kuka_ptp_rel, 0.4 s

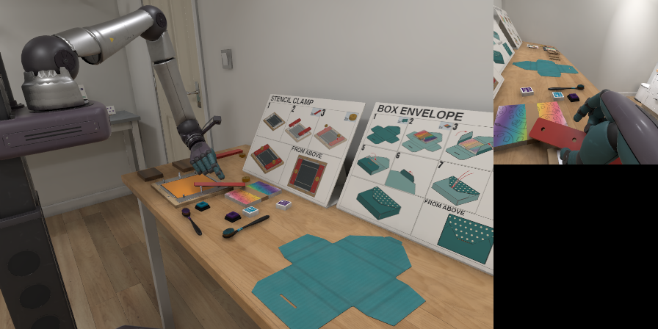R joints -27 75 -5 93 130 -66 17, 446 -40 57, 24 -51 -82, -52 -78 33, 28, tips 15 17 124, 15 77 125, 7 43 74, -10 40 67, -21 39 60. Torso joints 816. Base. Camera -11 -924 419, 51 80 -32, 83 -55 -8

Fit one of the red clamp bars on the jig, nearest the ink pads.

PTP_REL {A1 0.08, A2 2.79, A3 -0.25, A4 -1.77, A5 -0.05, A6 -0.07, A7 0.10}
